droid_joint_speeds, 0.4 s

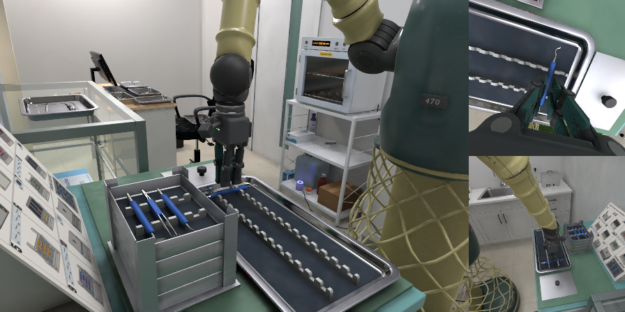R joints 141 19 6 121 -45 -27 47, 642 -272 68, 0 0 -100, -22 -97 0, 12. Torso joints 660. Camera 1110 223 375, -66 -67 -35, -72 69 3

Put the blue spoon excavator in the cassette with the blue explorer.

[-0.04, 0.00, 0.00, -0.01, -0.01, 0.02, -0.03, 0.89, 0.000]
